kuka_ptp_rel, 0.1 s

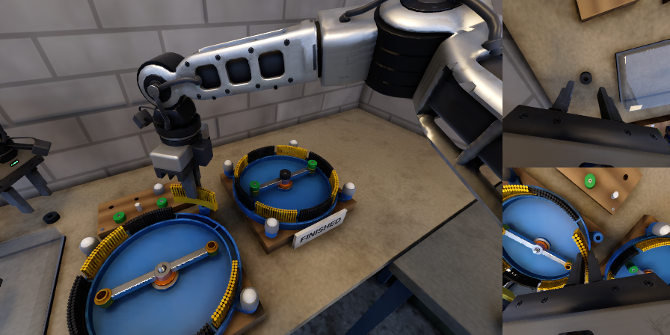R joints 110 5 -108 81 -68 78 7, 445 34 146, 0 0 -100, 90 -44 0, 8. L joints 93 44 -104 51 -81 82 -97, 561 406 75, -1 0 -100, -97 22 1, 44. Torso joints 411. Base. Camera 125 -16 445, 76 -16 -63, -20 -98 0

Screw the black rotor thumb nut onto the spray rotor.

R: PTP_REL {A1 -0.11, A2 -0.16, A3 0.07, A4 -0.47, A5 0.20, A6 0.16, A7 0.05}
R: GRIP(0.2)
L: PTP_REL {A1 -0.13, A2 -0.10, A3 0.00, A4 -0.23, A5 0.02, A6 -0.08, A7 -0.12}
